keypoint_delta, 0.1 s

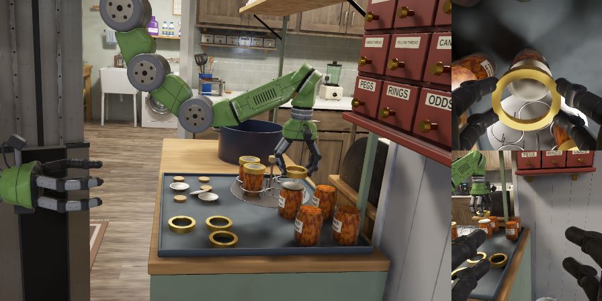R -226 258 658, 96 0 28, 28 0 -96, 81, tips 18 -49 147, 18 48 147, -18 48 147, -18 -49 147. L 222 329 1036, 1 100 2, -100 1 -4, 55, tips 19 35 146, 18 -36 146, -18 -35 146, -18 35 146. Base. Camera 485, 2 27 96, 100 -7 0

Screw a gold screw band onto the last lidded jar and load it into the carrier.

R500500500499501503501501495t500500500i500501500m500501500r500500500 L500501499515500501485501500t499473492i501538487m501538487r501463487 B500500500
